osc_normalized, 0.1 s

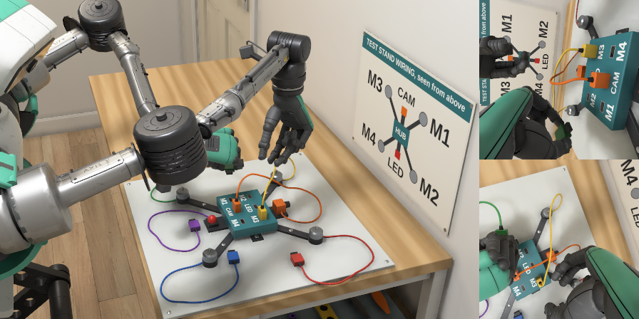R 582 -14 161, -52 -33 -79, 69 39 -61, 31, tips 15 24 124, 24 70 125, 7 70 125, -10 40 66, -21 39 60. L 528 92 85, 37 56 -74, -89 44 -11, 7, tips 15 -32 124, 15 -64 126, 7 -45 62, -10 -43 56, -22 -41 51. Base. Camera 211 -981 779, 26 82 -52, 95 -31 0

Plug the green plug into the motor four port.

[0.000, 0.000, 0.000, 0.000, 0.000, 0.000, 0.35, 0.000, 0.000, 0.000, 0.000, 0.000, 0.000, 0.000, 0.000, 0.000, 0.000, 0.000, 0.000, 0.000, 0.000, 0.000, 0.006, -0.042, 0.031, 0.064, -0.040, -0.080, 1.00, 0.000, 0.000, 0.000, 0.000, 0.000, 0.000, 0.000, 0.000, 0.000, 0.000, 0.000, 0.000, 0.000, 0.000, 0.000, 0.000, 0.000, 0.000]
